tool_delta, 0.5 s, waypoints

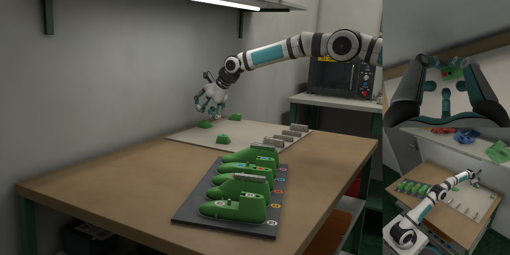R 58 315 1592, -45 82 35, 84 53 -16, 32, tips 0 -18 141, 18 -5 147, 16 22 109, -16 22 108, -26 -9 108. Base. Camera 385, 1 23 97, 100 -3 0

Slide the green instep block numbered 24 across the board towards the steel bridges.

R501502508501500500499t500502498i500500500m500500500r500500500l500500501 B500500500
